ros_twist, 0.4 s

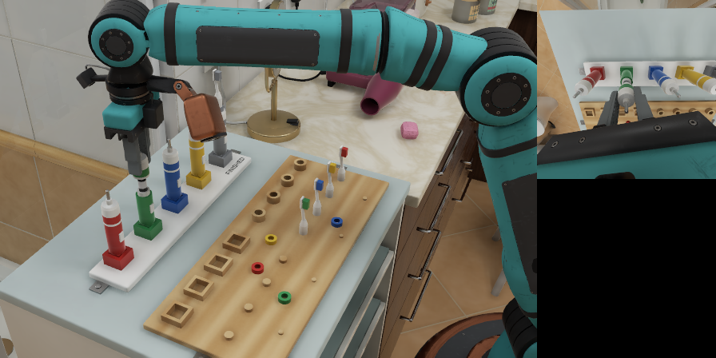R 673 465 153, 0 0 -100, 42 -91 0, 26. Camera -32 1012 735, 51 -64 -58, -78 -63 1

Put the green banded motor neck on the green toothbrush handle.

twist: {linear: {x: -0.002, y: 0.001, z: 0.000}, angular: {x: 0.00, y: 0.01, z: 0.01}}
gripper: {position: 0.000}
